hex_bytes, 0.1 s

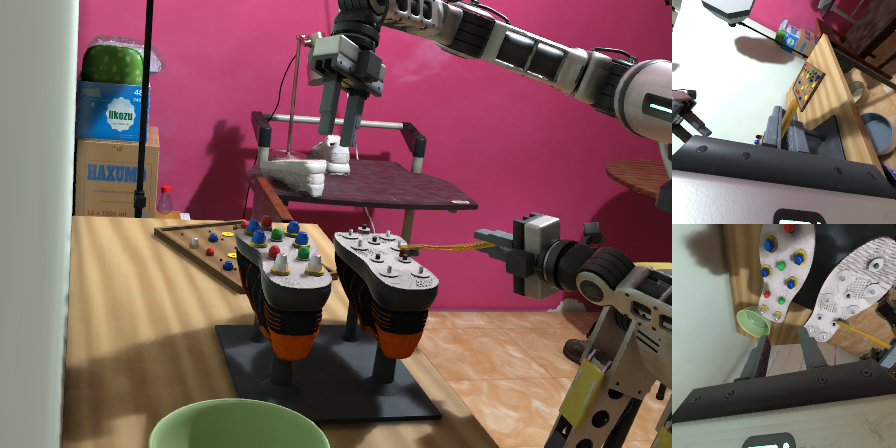R 28 214 1170, -7 88 -46, 65 39 65, 40. L 266 357 1208, -63 9 77, 19 98 5, 8. Base. Camera 1350, 3 28 96, 99 -12 0

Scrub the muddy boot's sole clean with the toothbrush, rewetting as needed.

800800800800800800A298017F1800800800800FFD800800800
